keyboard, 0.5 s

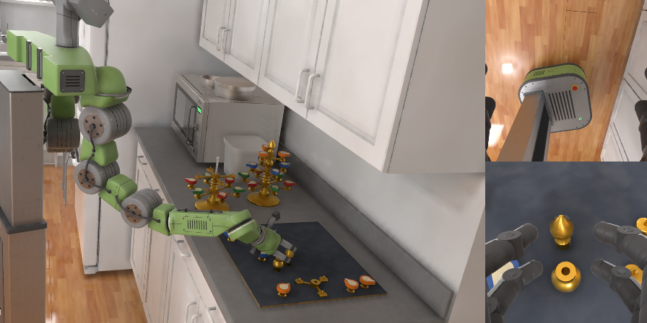R 227 811 1469, 59 56 58, 70 0 -71, 45, tips 18 -31 146, 18 31 147, -18 31 146, -18 -30 146. L -680 857 2136, 0 100 0, 92 0 39, 126, tips 18 74 147, 18 -74 147, -18 -74 147, -18 74 147. Base. Camera 893, 4 35 94, 99 -13 0

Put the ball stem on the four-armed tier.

R> w1
